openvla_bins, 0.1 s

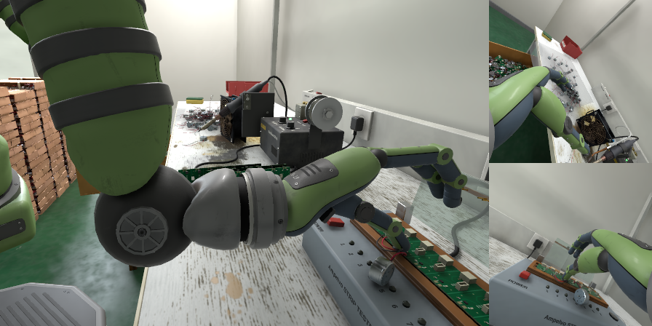R 163 74 300, 77 54 34, 62 -77 -16, 50, tips 15 33 147, 23 100 144, 6 98 144. L -319 -274 905, 95 30 8, 2 21 -98, 118, tips 15 27 141, 23 -110 144, 6 -110 144. Camera 246, 2 -94 -33

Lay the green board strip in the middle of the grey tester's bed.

127 126 127 127 126 133 107 128 128 128 128 128 128 128 128 128 128 128 128 128 128 128 255 128 128 128 128 128 128 128 128 128
